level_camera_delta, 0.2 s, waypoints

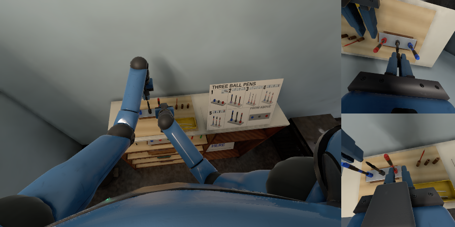R -42 710 483, -10 61 78, 99 1 12, 22. L -139 663 517, 0 100 0, -99 -1 -12, 12. Base. Camera 859, 0 85 52, 100 0 0

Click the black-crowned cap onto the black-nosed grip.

R500499499500500500500 L501506503501500500488 B500500500
